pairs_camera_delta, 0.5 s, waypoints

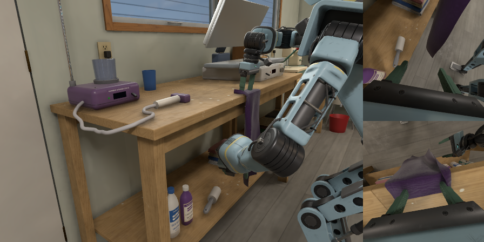R 291 -144 1107, -7 93 37, -62 24 -74, 80. L 238 230 1069, 32 57 76, 89 11 -45, 78. Camera 1064, -4 -96 -28

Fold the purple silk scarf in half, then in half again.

R: position x=+1 y=+4 z=+0 rotation rx=-0.4 ry=+0.1 rz=+0.0 | L: position x=+0 y=+0 z=+0
